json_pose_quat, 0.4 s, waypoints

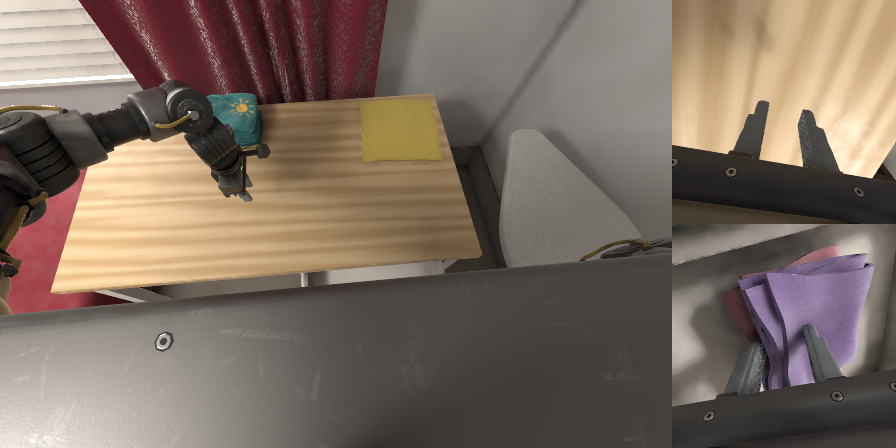R 194 -196 754, 7 46 -89, 0 89 46, 39. L 523 190 941, 3 -7 -100, -100 0 -3, 32. Base. Camera 109 -6 1615, 40 -4 -91, -9 -100 0
{"right": {"position": [0.194, -0.196, 0.754], "rotation": [0.036, 0.008, 0.971, 0.235], "gripper": 0.039}, "left": {"position": [0.523, 0.190, 0.941], "rotation": [0.013, 0.707, -0.706, 0.035], "gripper": 0.032}, "base": [0.000, 0.000, 0.000]}

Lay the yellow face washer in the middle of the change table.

{"right": {"position": [0.193, -0.205, 0.755], "rotation": [0.034, 0.002, 0.988, 0.154], "gripper": 0.053}}
